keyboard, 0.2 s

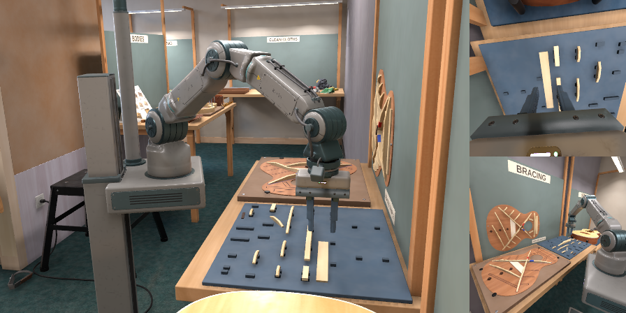R 180 377 880, 0 100 2, -97 0 23, 36. Base. Camera 482, -1 24 97, 100 3 0

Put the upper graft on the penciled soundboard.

> a1 s14 q1
